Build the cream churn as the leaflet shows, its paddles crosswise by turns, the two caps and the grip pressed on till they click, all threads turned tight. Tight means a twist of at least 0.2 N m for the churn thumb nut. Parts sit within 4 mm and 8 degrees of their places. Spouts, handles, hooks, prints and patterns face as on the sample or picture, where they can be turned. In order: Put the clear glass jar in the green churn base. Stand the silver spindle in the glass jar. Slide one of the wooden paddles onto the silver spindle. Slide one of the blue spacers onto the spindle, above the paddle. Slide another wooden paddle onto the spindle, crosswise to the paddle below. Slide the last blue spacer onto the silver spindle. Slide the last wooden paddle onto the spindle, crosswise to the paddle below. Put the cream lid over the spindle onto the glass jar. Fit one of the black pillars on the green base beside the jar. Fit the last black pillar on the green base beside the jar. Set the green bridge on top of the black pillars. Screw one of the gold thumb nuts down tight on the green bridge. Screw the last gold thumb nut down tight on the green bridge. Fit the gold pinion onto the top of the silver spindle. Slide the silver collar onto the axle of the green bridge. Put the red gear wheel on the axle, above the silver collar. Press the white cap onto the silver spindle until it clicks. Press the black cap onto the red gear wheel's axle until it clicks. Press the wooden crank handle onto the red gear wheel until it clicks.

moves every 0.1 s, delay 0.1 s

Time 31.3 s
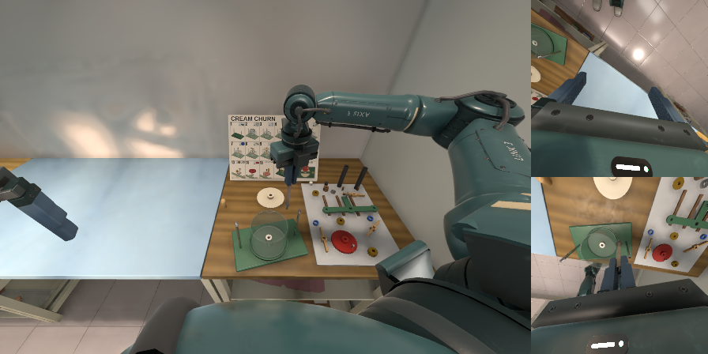C541 R517585342500600500593500537007e589534326 L421556279500600501409501458110e372522224

R471515471499509500500
R480525480500506501500e482504508
R489532489500504501500
R496532496
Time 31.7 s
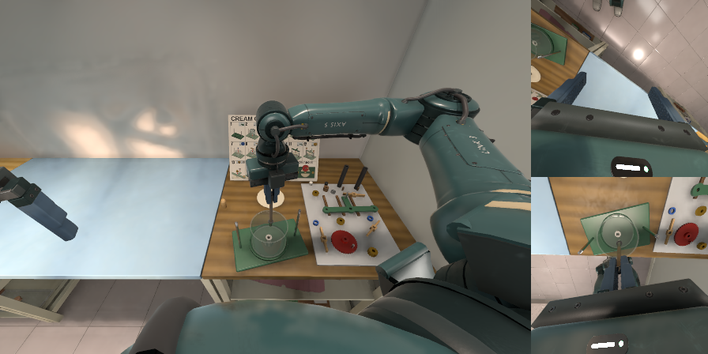C541 R505591330501600500597499524007e579534331 L421556279500600501409501458110e373522224

R500528499
R500522500
R500512500
hold
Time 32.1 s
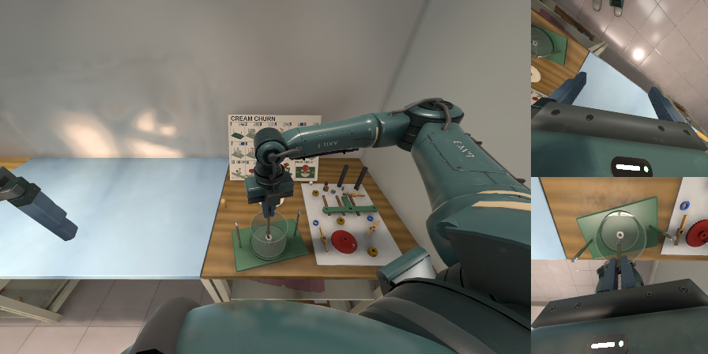C541 R504602329500600500597500523007e577539332 L421556279500600501409501458110e373522224

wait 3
R500500500
hold
hold
R501503504
R502506508
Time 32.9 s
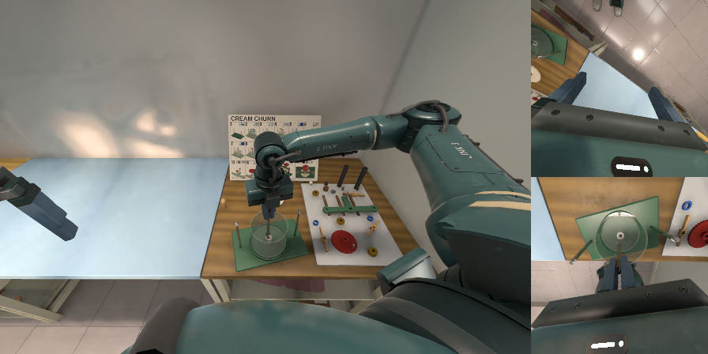C541 R503604329500600500597500523007e577539332 L421556279500600501409501458110e373522224

R502506508
R501504505
R500505503
R500507501
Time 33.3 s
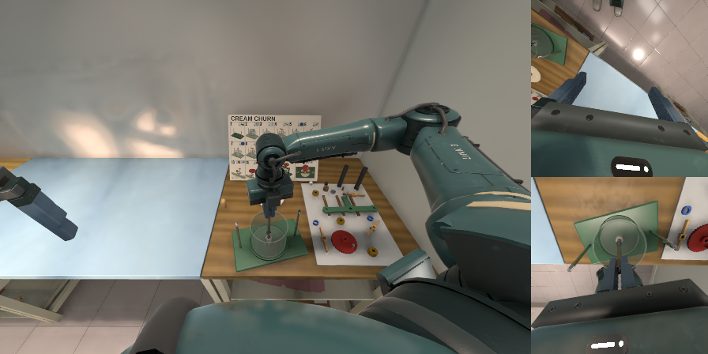C541 R504606332501600500597500523007e578540332 L421556279500600501409501458110e373522224

R500509500
R500510500
R500510500
R500509500
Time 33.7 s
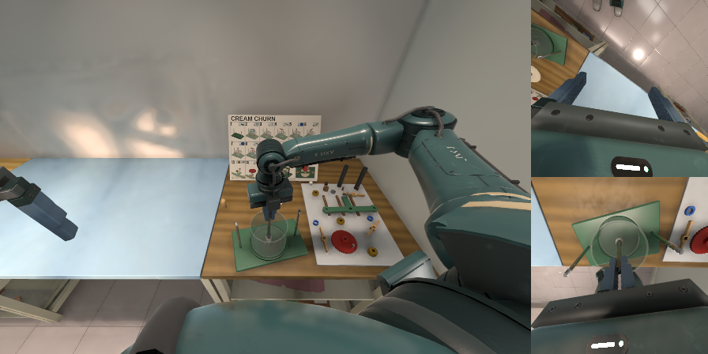C541 R504610332501600500597500523007e578542332 L421556279500600501409501458110e373522224

hold
R500502500
hold
hold
R500500500500500500510
